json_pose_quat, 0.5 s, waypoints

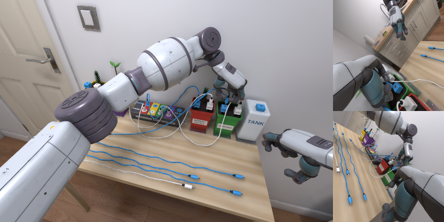R 672 -294 170, 24 0 -97, 78 59 20, 35, tips 23 20 140, 23 97 141, 9 54 93. L 912 -151 200, 21 -13 -97, 29 95 -7, 0, tips 23 -43 134, 27 -71 138, 9 -56 77. Base. Camera 334 -27 578, 74 18 -65, 25 -97 2
{"right": {"position": [0.672, -0.294, 0.170], "rotation": [0.108, 0.448, 0.886, 0.056], "gripper": 0.035, "thumb": [0.023, 0.020, 0.140], "index": [0.023, 0.097, 0.141], "middle": [0.009, 0.054, 0.093]}, "left": {"position": [0.912, -0.151, 0.200], "rotation": [0.115, 0.142, 0.982, -0.050], "gripper": 0.000, "thumb": [0.023, -0.043, 0.134], "index": [0.027, -0.071, 0.138], "middle": [0.009, -0.056, 0.077]}, "base": [0.000, 0.000, 0.000]}

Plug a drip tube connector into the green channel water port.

{"right": {"gripper": 0.036, "thumb": [0.022, 0.019, 0.139], "middle": [0.009, 0.054, 0.092]}, "left": {"position": [0.909, -0.151, 0.187], "rotation": [0.083, 0.141, 0.985, -0.053], "thumb": [0.026, -0.058, 0.128], "index": [0.030, -0.056, 0.129], "middle": [0.009, -0.056, 0.079]}}
